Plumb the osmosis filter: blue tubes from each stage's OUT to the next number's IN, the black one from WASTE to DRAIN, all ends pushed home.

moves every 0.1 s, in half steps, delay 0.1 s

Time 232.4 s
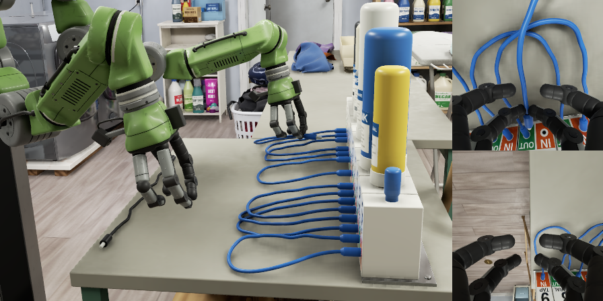C517 R478581453529596495517500599026t518479630i518521630m482516647r482483646e409558501 L542601604525596488541501591026t518521631i518479631m482491644r482509644e449552616

L541526490500472498500
L529514489500486498500
L514506495
hold
L498498500500500500500
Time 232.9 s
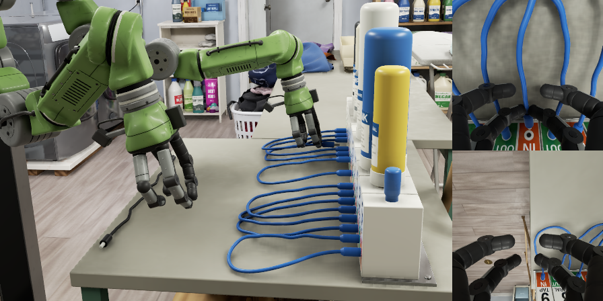C517 R478581453529596495517500599026t518479630i518521630m482516647r482483646e409558501 L550607603527596493524500597026t518521631i518479631m482491644r482509644e456550614

hold
hold
Re508508495 L502498500500502498500e504512500
L508496501500504496500e508510501
L512496501500506496500
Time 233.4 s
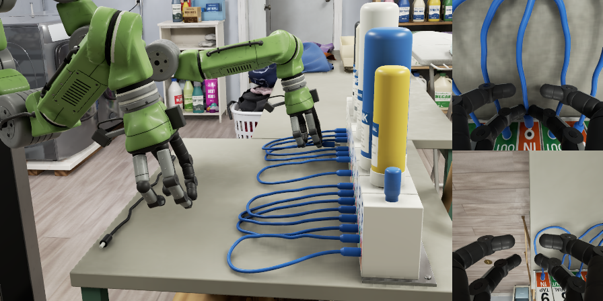C517 R478581453529596495517500599026t518479630i518521630m482516647r482483646e409558501 L551607602527596493524500597026t518521631i518479631m482491644r482509644e457551614

L516494498498506496500
L512500499
L510500499
L506504499
L508502499
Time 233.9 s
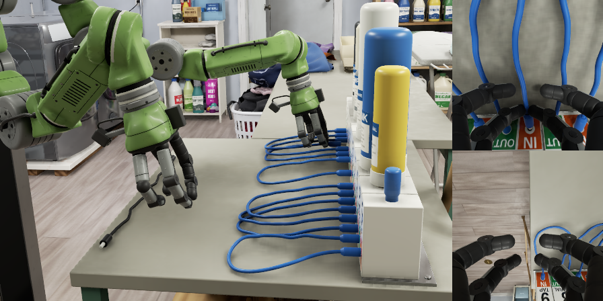C517 R478581453529596495517500599026t518479630i518521630m482516647r482483646e410559501 L555607602529595491527500596026t518521631i518479631m482491644r482509643e459550614

L508500499
L508498499
L506496499
L502498500m500515493r500485492
Lr500484492
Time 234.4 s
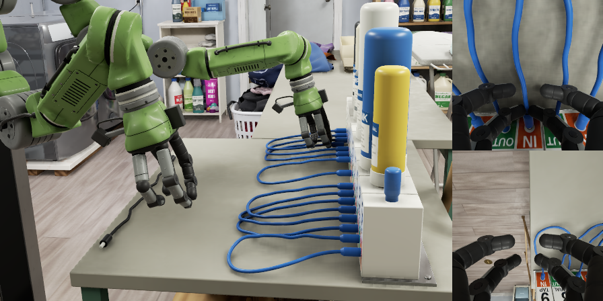C517 R478581453529596495517500599026t518479630i518521630m482516647r482483646e410559501 L557607602529595491527500596026t518521631i518479631m482491644r482509643e462549614

Lr500483491
L502498500
L508496499r500482490
L516494498
L526494497500500498500
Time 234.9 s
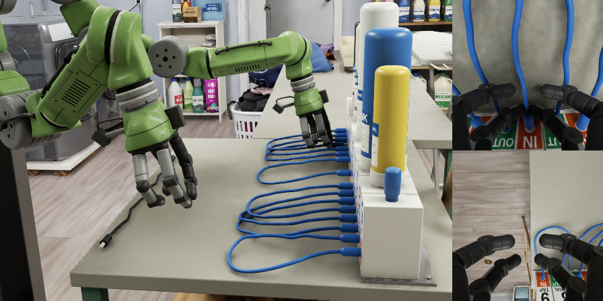C517 R478581453529596495517500599026t518479630i518521630m482516647r482483646e410559501 L557607601529595491527500596026t518521631i518479631m482491644r482508643e462549613

L528496495
L532492495m500516492
L530494495
Lr500482490
hold
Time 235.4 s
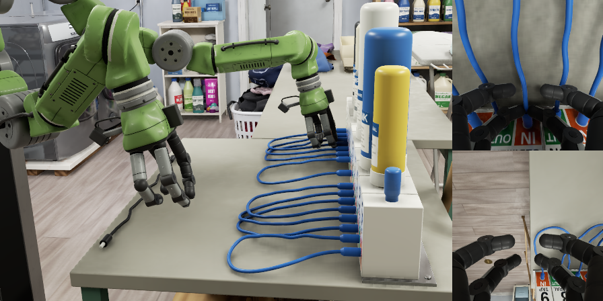C517 R477580454529595495517500599026t518479630i518521630m482516647r482483646e410559501 L560607601528596492528500596026t518521631i518479631m482490643r482508643e467546613

L518494496
L510494497
L504494498
L500494498
L500494498
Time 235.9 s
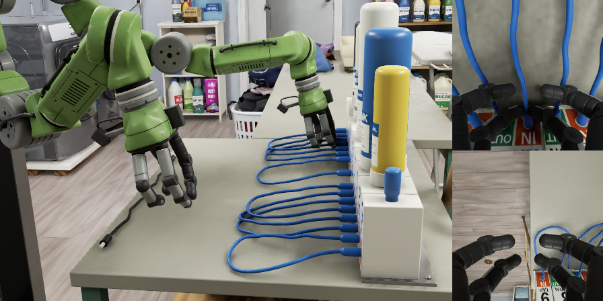C517 R478581453529596495517500599026t518479630i518521630m482516647r482483646e410559501 L560607601529595492528500596026t518521631i518479631m482490643r482508643e465547613

Lm500517492
hold
Lr500482490
Lm500494504r500503499
Lr500516501
Lr500515500
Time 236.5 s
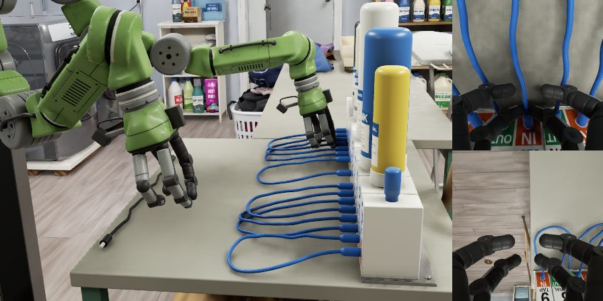C517 R478581453529596495517500599026t518479630i518521630m482516647r482483646e410559501 L559607601529595492527500596026t518521631i518479631m482490643r482508643e464547613

Lr500515501
Lr500502502
Lm500499500r500496503
Lr500493503
hold
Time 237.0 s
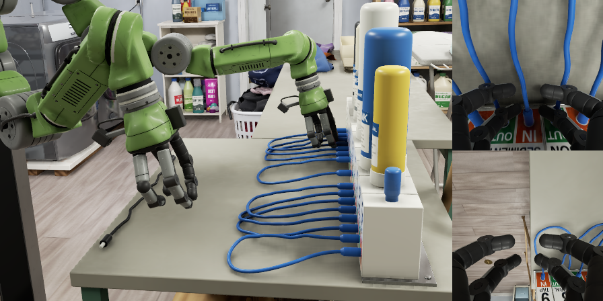C517 R478581453529596495517500599026t518479630i518521630m482516647r482483646e410559501 L560607601529595491527500596026t518521631i518479631m482484647r482522645e464547613

hold
L498500500r500498500
hold
hold
hold
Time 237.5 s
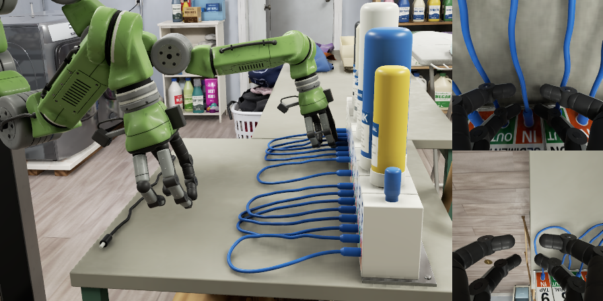C517 R478581453529596495517500599026t518479630i518521630m482516647r482483646e410559501 L560607601529595491527500596026t518521631i518479631m482484646r482516646e464547613

R498494500 L498492502
R498480500e502480500 L498480502e504480500
R498464502e500462500 L498464500e502462500
R498458502e500456500 L498456500e502454500
R496462502e502462500 L496462500e502460500
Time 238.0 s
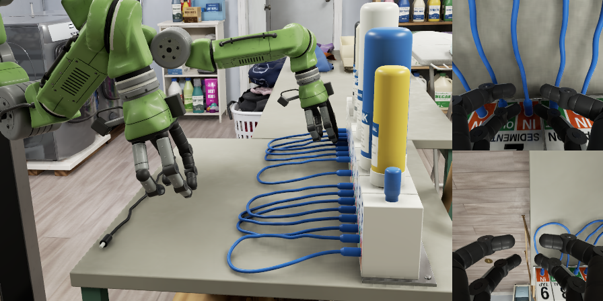C517 R478575453529596495517500599026t518479630i518521630m482516647r482483646e410554501 L560601601529595491527500596026t518521631i518479631m482484646r482516646e464543613

R498474500e502474498 L496474502e504474500
hold
L500498500
hold
hold
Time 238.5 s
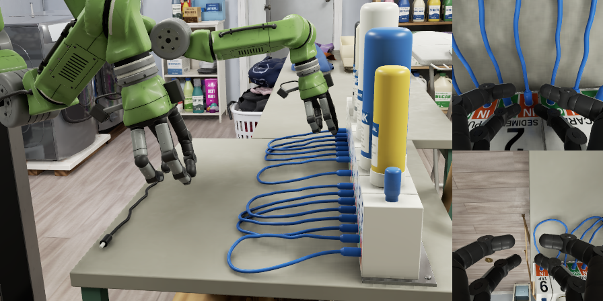C517 R478571453529596495517500599026t518479630i518521630m482516647r482483646e410549501 L560597601529595491527500596026t518521631i518479631m482484646r482516646e464538613

hold
R496498502 L484498500500494500500
L466498497500486500500
L439498492500474500500
L416498488500462500500
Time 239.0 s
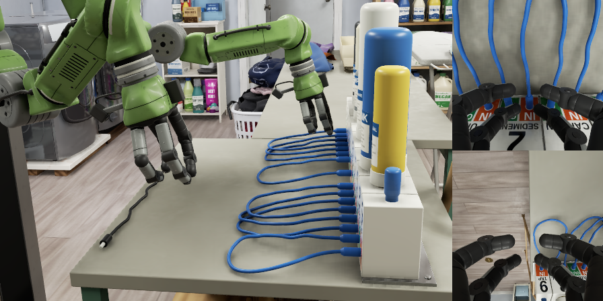C517 R478571453529596495517500599026t518479630i518521630m482516647r482483646e409549501 L555597601530595494520500598026t518521631i518479631m482484646r482516646e461540613

L396500484500454502500
L384500484500448502500
L382500484500444502500
L382502484500444502500
L384502484500444504500
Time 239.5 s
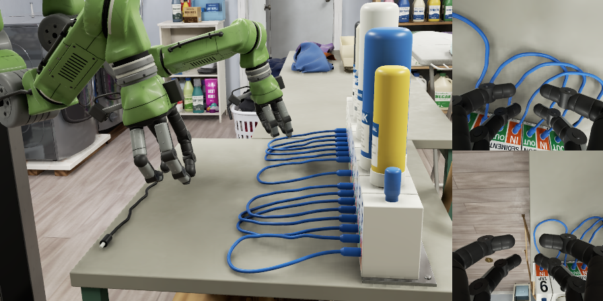C517 R478571453529596495517500599026t518479630i518521630m482516647r482483646e410549501 L526597596530595507474500597026t518521631i518479631m482484646r482516646e436548611

L386502484500444504500
L386502484498444504500
L386502486498444502500
L386500486500446502500
L386500487500444504500e450494519
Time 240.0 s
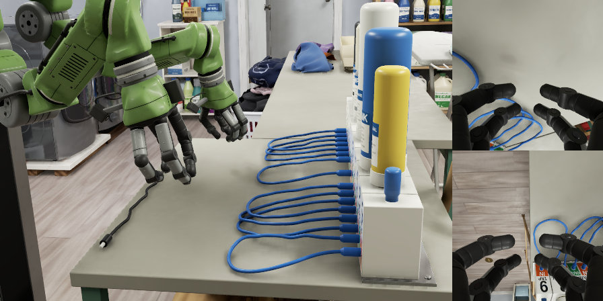C517 R478571453529596495517500599026t518479630i518521630m482516647r482483646e410549501 L495597592522596520430501571026t518521631i518479631m482484646r482516646e415548613

L388502487498444504500e458504520
L392502489498446502500e462504522
L398502490498448502500e466500524
L409502493498454504500e474498521
L433502497500466504500e484496516
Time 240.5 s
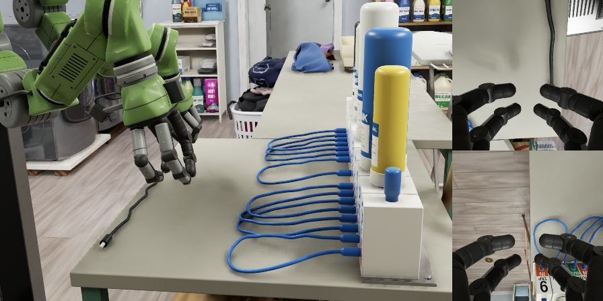C517 R478571453529596495517500599026t518479630i518521630m482516647r482483646e410549501 L467597589509596526404501530026t518521631i518479631m482484646r482516646e402548620

L460502498500480502500e491496509
L482502500500490502500e498498502
hold
hold
hold
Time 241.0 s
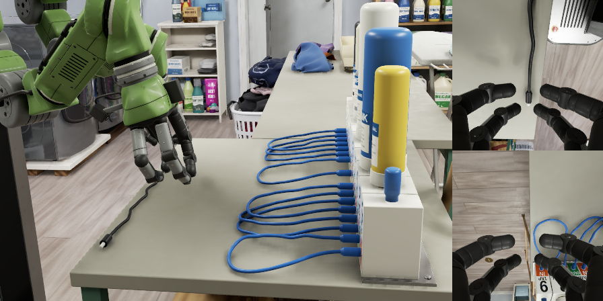C517 R478571453529596495517500599026t518479630i518521630m482516647r482483646e410549501 L459597588505596528401500516026t518521631i518479631m482484646r482516646e400547622

L497508506
L495520515
L498540524
L499554530
L498554522
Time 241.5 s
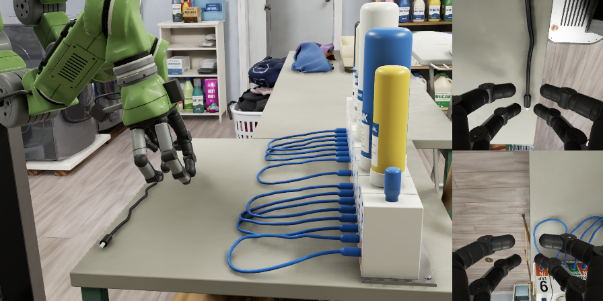C517 R478571453529596495517500599026t518479630i518521630m482516647r482483646e410549501 L459604592504596528401499516026t518521631i518479631m482484646r482516646e398550623

L499544510
L498532502
L498522500
L498510500
hold
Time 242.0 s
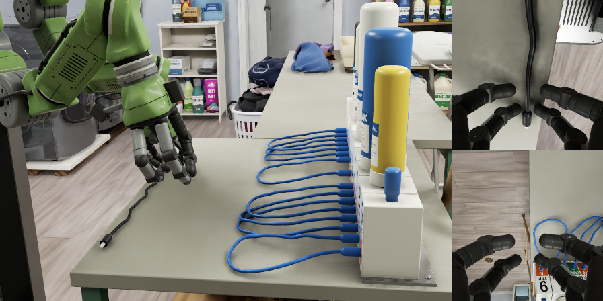C517 R478571453529596495517500599026t518479630i518521630m482516647r482483646e410549501 L459613594504596528401500517026t518521631i518479631m482484646r482516646e396554624

Lm500499501r500500501
hold
Lm500509500r500490500
Lm500521490r500475488
Lm500520490
Lm500515491r500481488
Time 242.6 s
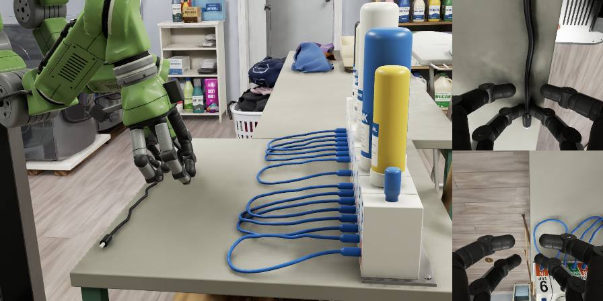C517 R478571453529596495517500599026t518479630i518521630m482516647r482483646e410549501 L459613594504596528401500517026t518521631i518479631m482490645r482508645e396554624

Lm500516492
Lm500517492
hold
Lm500518491
hold
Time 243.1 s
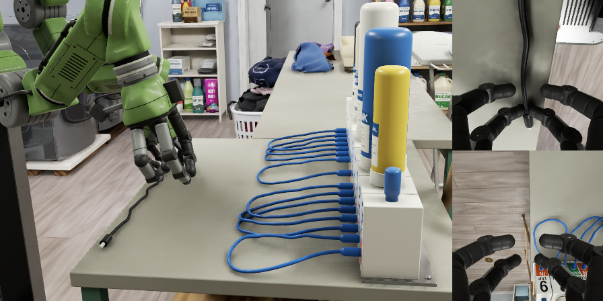C517 R478571453529596495517500599026t518479630i518521630m482516647r482483646e410549501 L459613594504596528401500517026t518521631i518479631m482490644r482508644e396554624

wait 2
L498484502500502500500
L498466500500506500500
L508438497500514500500
L523420490500526500500
L554438474500542500500
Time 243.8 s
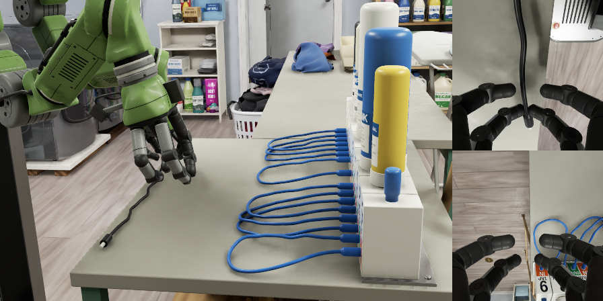C517 R478571453529596495517500599026t518479630i518521630m482516647r482483646e410549501 L460606593506596527402500522026t518521631i518479631m482490644r482508644e396552624

L583470461500554500500
L600492456500558500500
L606500455500560500500
L606504455500562498500
L606504455500560498500
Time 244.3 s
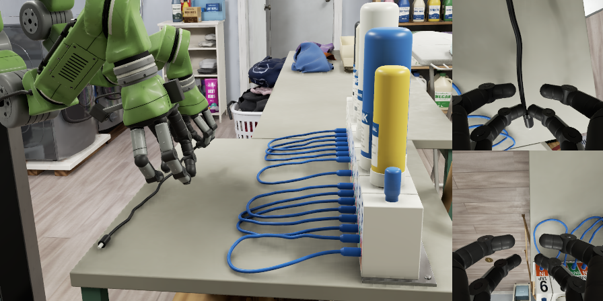C517 R478571453529596495517500599026t518479630i518521630m482516647r482483646e410549501 L482598583517596522424499565026t518521631i518479631m482490644r482508644e411555613

L606502457498560498500
L608502459498562498500
L610504459498562498500
L612504458498560496500
L609506463498558496500
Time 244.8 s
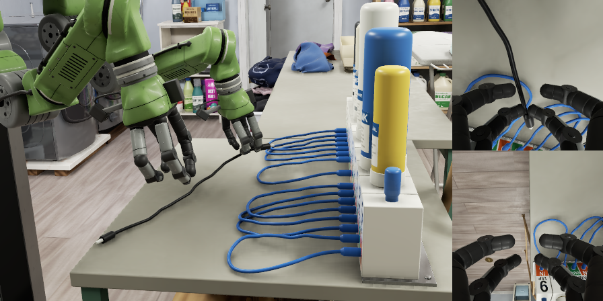C517 R478571453529596495517500599026t518479630i518521630m482516647r482483646e410549501 L512599571525596509471499596026t518521631i518479631m482490644r482508644e431555603

L601512466500556498500
L588522473500550498500
L573530483498540496500
L553528491498526496500
L536518494498514498500
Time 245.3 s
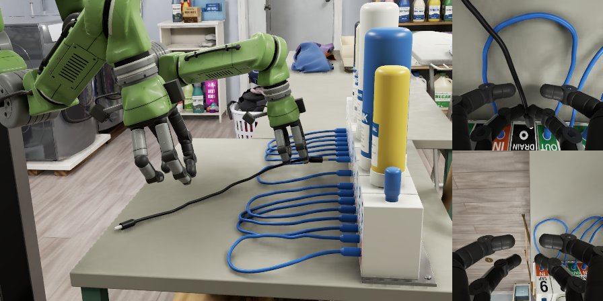C517 R478571453529596495517500599026t518479630i518521630m482516647r482483646e410549501 L538604562526596496518499598026t518521631i518479631m482490644r482508644e451549597

L516508498
Lr500481489
hold
hold
hold
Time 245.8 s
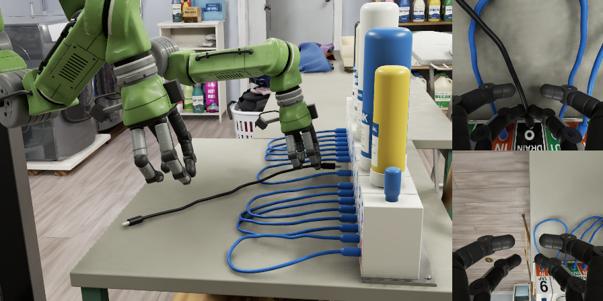C517 R478571453529596495517500599026t518479630i518521630m482516647r482483646e409549501 L543607561526596494524500597026t518521631i518479631m482490644r482508644e456547596

L500500502500502498500
L504498502500504498500
L508496503500508496500r500480488
L510496503497512494500r500479487
L508496503497512494500r500478487
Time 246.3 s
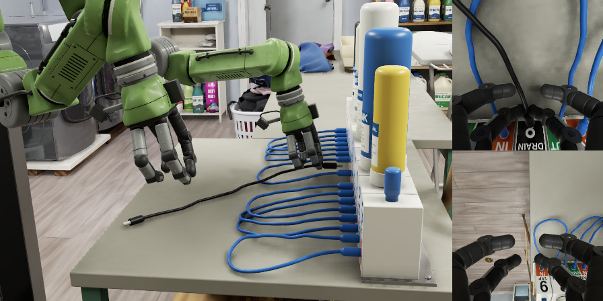C517 R478571453529596495517500599026t518479630i518521630m482516647r482483646e410549501 L544606561528596493527499596026t518521631i518479631m482490644r482508644e456547596

L508496503498508496500
L508498503500504498500r500477486
L508500501
L508502499
L506502499
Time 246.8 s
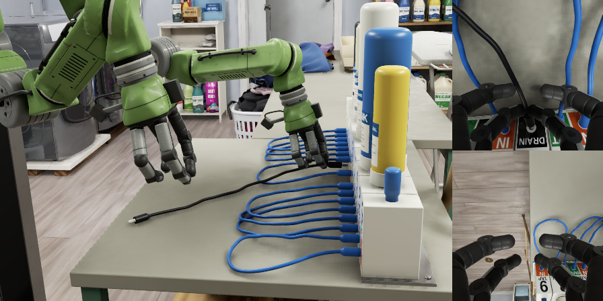C517 R478571453529596495517500599026t518479630i518521630m482516647r482483646e410549501 L547606561530595490533499594026t518521631i518479631m482490644r482508644e457547597

L508500499
L510498501
Re502498500 L504498502e510502499
hold
hold
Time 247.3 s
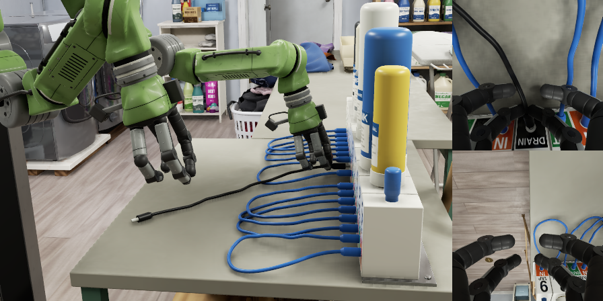C517 R478571453529596495517500599026t518479630i518521630m482516647r482483646e409549501 L549607561530595490533499594026t518521631i518479631m482490644r482508644e459546596

hold
Lr500476485
L504498502
L510496499
L518494498
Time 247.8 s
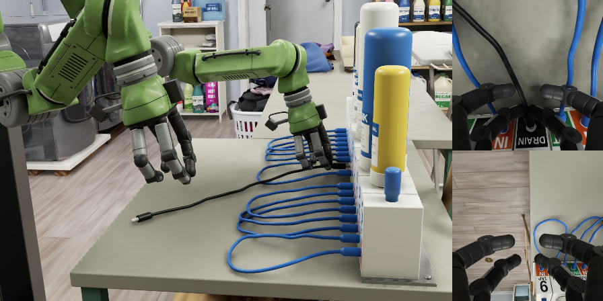C517 R478571453529596495517500599026t518479630i518521630m482516647r482483646e409549501 L549607561530595490533499594026t518521631i518479631m482490644r482507644e459547596

L526494497
L530496497
L534492497
L536488494
L534486495
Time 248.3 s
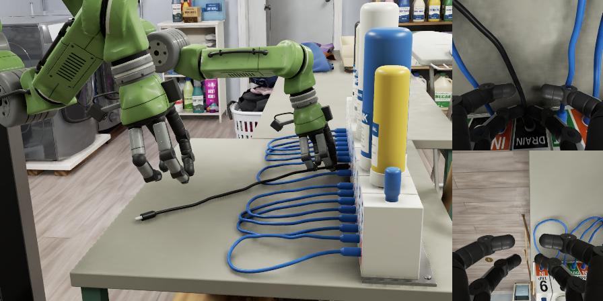C517 R477571453529595495517500599026t518479630i518521630m482516647r482483646e410549501 L552608560528595491534499594026t518521631i518479631m482488643r482506643e464543595

hold
L518494496
L510492497
L504494498
L500494498
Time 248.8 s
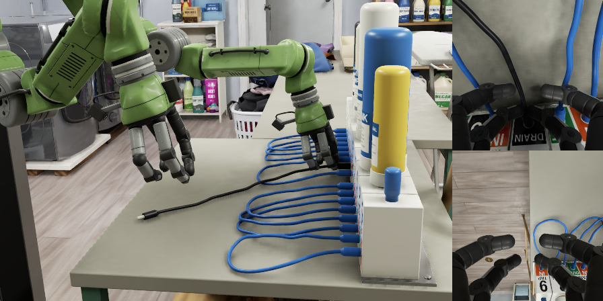C517 R478571453529596495517500599026t518479630i518521630m482516647r482483646e410549501 L553607561529595490534499594026t518521631i518479631m482488643r482506643e464543595

L500494498
hold
hold
Lm500495503r500502499
Lr500516501
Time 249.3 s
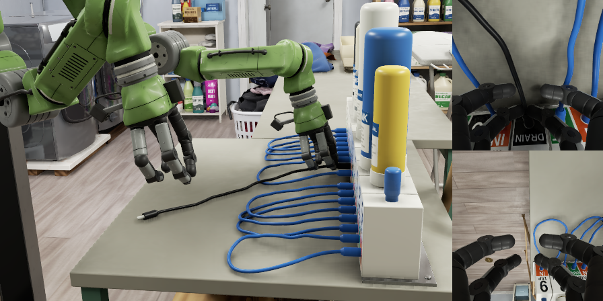C517 R478571453529596495517500599026t518479630i518521630m482516647r482483646e410549501 L552607560530595490533499594026t518521631i518479631m482489643r482507643e462544595

Lm500495503r500515500
Lr500517501
Lr500504502
Lr500497502
Lr500493502
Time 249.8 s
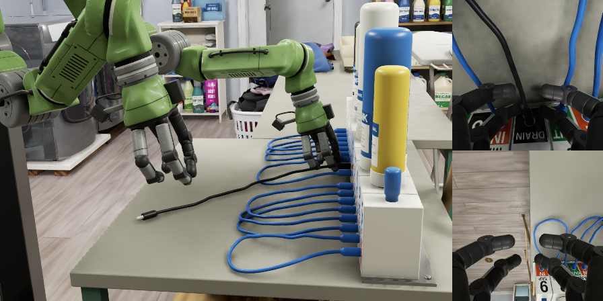C517 R479571453529596495517500599026t518479630i518521630m482516647r482483646e409549501 L553607560530595490533499594026t518521631i518479631m482484646r482524644e462544595

hold
hold
hold
hold
hold
R497500510500506500500 L492484503
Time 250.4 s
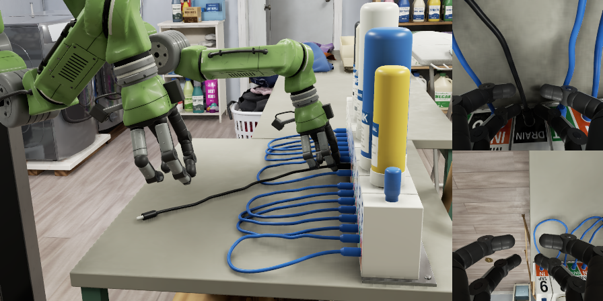C517 R478571453529596495517500599026t518479630i518521630m482516647r482483646e409549501 L553607560530595490533499594026t518521631i518479631m482484646r482517646e462544595

R498504522500514500500 L483468508500498500500
R498512542500528500500 L470448523
R498520561500540500500 L460434540498496500500
R498524575500548500500 L455440573498494500500
R496526583500554500500 L454456599500494502500
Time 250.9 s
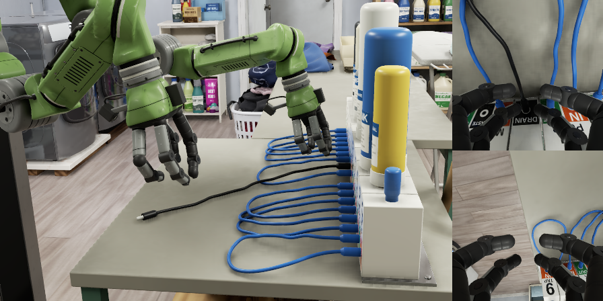C517 R478574461527596489536500593026t518479630i518521630m482516647r482483646e407553507 L548596564531595490531500595026t518521631i518479631m482484646r482517646e456547598

R495528585500556500500 L453468611500494504500
R492530583502556502500 L455472613500494502500
R488530582502556502500 L455472615502494502500
R484528580502556500500 L453472613
R480528580502556500500 L453472613500496502500
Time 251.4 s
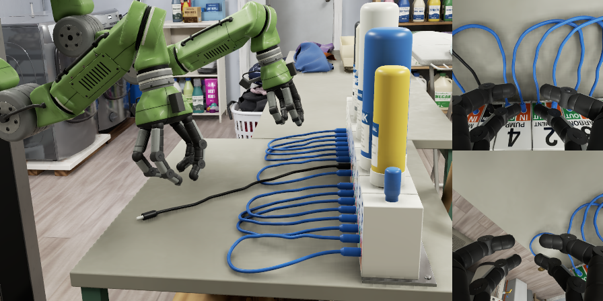C517 R476582483518596477578501563026t518479630i518521630m482516647r482483646e401560517 L535587593531595492526500597026t518521631i518479631m482484646r482517646e444552611

R478530581502556500500e484498516 L453472613500494502500e474510537
R476530581502556500500e483488514 L455472613502494504500e479508534
R472530579502556500500e483482512 L455472615502494504500e492502519
R468528580502558500500 L455472613500494502500
R464528578502556500500 L453474611500494502500
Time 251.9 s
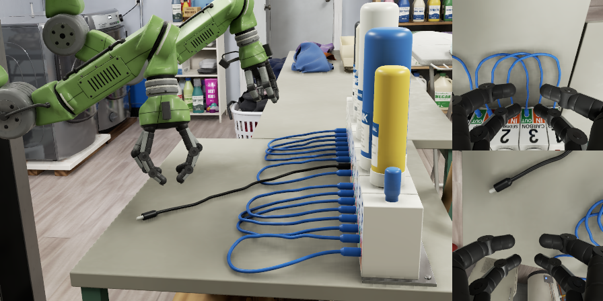C517 R470590505504596472599500515026t518479630i518521630m482516647r482483646e395558521 L523579623530595494522500598026t518521631i518479631m482484646r482517646e436554621

R463526570502552500500 L456474605502494502500
R466524560502544500500 L461476592
R474516543502532500500 L471482567500496502500
R483510526502520500500 L482488540
R491504511502510500500 L492494517
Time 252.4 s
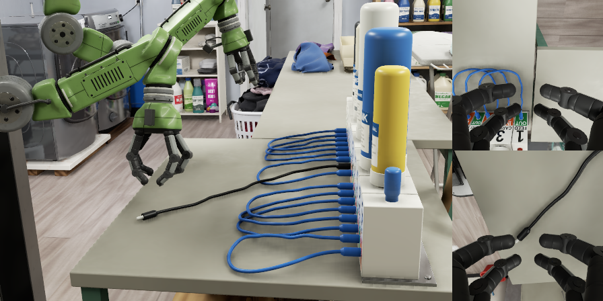C517 R461597522492596472596500472026t518479630i518521630m482516647r482483646e393556522 L513573648529595494518500598026t518521631i518479631m482484646r482517646e432552629

L496498504502500500500
hold
hold
L498498498
hold
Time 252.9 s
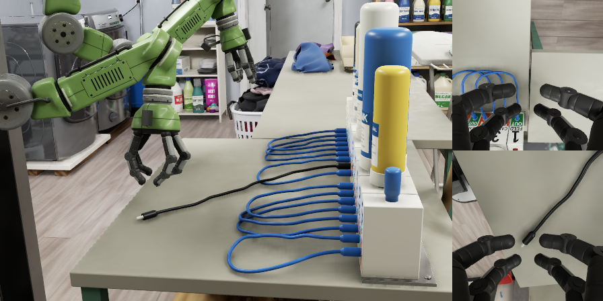C517 R460597524491596474595500468026t518479630i518521630m482516647r482483646e393555522 L512572651529596495517500598026t518521631i518479631m482484646r482517646e432551629

R498500498 L498498498
L498496496
hold
R498498498
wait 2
R500502498500504500500
R504506498500512500500
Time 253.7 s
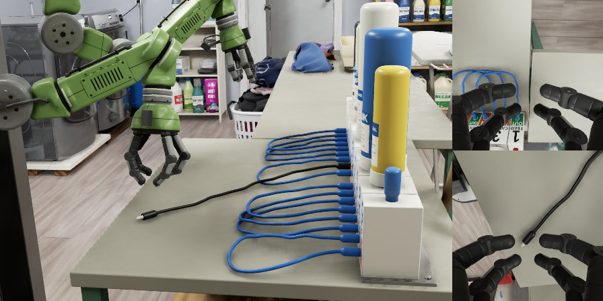C517 R460597524491596474595500468026t518479630i518521630m482516647r482483646e393555522 L512572650529596495517500598026t518521631i518479631m482484646r482517646e432551629

R508512497500522500500
R512518495500530500500
R513520493500534500500
R513520493500536500500e524496502 Le500502500
R513524493500536498500e524502502
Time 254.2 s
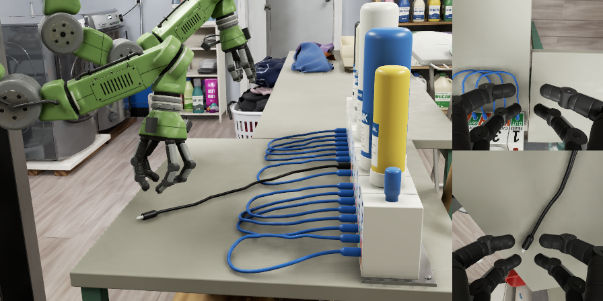C517 R463601523485596476585500448026t518479630i518521630m482516647r482483646e398555523 L512572650529596495517500598026t518521631i518479631m482484646r482517646e432551629

R513528493500534498500 Le500496500
R508536495502522498500
R502540498502510498500
R498534498 L498500498
R498522500
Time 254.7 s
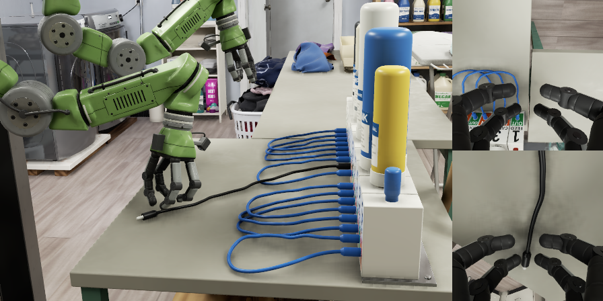C517 R465610521480596481570500429026t518479630i518521630m482516647r482483646e402560523 L512572650529596495517500598026t518521631i518479631m482484646r482517646e432551629

R498512500
R498504500500500500500
Rr500501501
Rm500501501
Rm500490500r500511500
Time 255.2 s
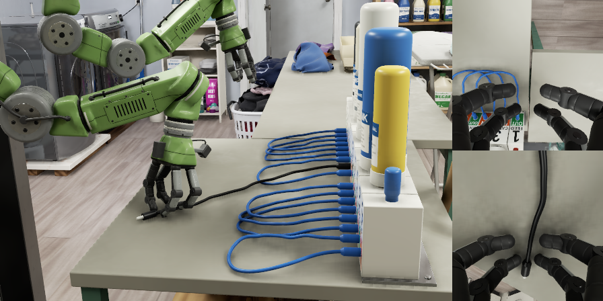C517 R466613521480596480570500428026t518479630i518521630m482516646r482484646e402562523 L512572650529595495517500598026t518521631i518479631m482484646r482517646e432551629

Rm500478490r500525488
Rm500480490r500523488
R498502498m500490494r500513492
Rm500492496r500512494
Rm500493497
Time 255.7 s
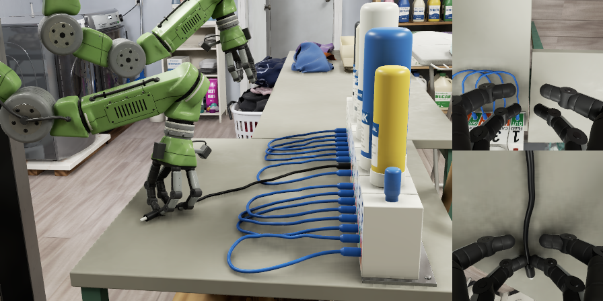C517 R466613522480596481570500428026t518479630i518521630m482510644r482492644e402562523 L512572650529596495517500598026t518521631i518479631m482484646r482517646e432551629

Rm500483491r500522487
Rm500482491
hold
Rm500481491
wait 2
R498484500500496500500
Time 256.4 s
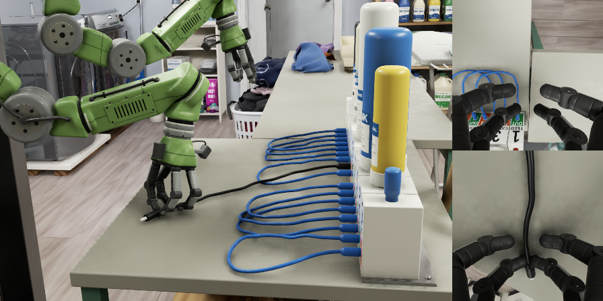C517 R466613521480596481570500428026t518479630i518521630m482510644r482492644e402562523 L512572650529596495517500598026t518521631i518479631m482484646r482517646e432551629

R498464502500492500500
R509436509500484500500
R524422520500476500500
R554442541500466500500e550446519 Le500502500
R582474556500456500500e573468529
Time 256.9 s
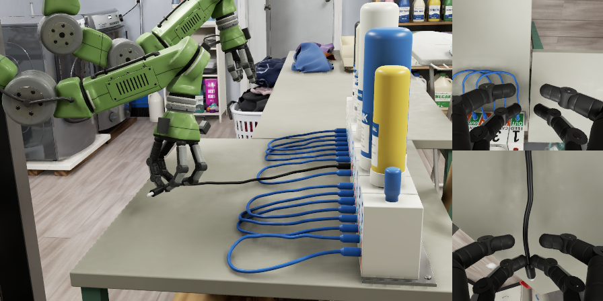C517 R470600525484596478580500440026t518479630i518521630m482510644r482492644e404554524 L512572650529596495517500598026t518521631i518479631m482484646r482517646e432551629

R592492555500448500500m500481490e575486530
R587502545500442500500
R578502534502440498500
R569502525502438498500
R562502518502438498500
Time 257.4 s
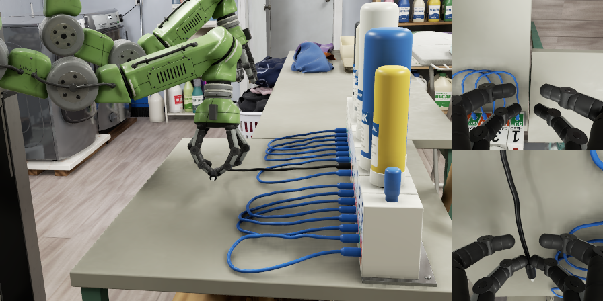C517 R493599537495596472599501487026t518479630i518521630m482510644r482492644e422549531 L512572650529596495517500598026t518521631i518479631m482484646r482517646e432551629

R560502512502438498500
R559502510502438498500
R559502508502440498500
R559502504502440498500
R557502502502438498500
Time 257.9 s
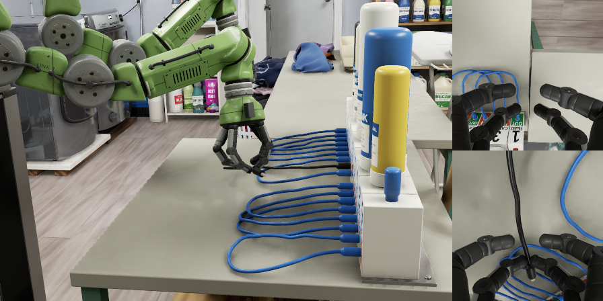C517 R510599541511596474591501542026t518479630i518521630m482510644r482492644e429549534 L512572650529596495517500598026t518521631i518479631m482484646r482517646e432551629

R557500502502438498500
R559500502502440498500
R560504500502440498500
R560510496502440498500
R559520490502444498500
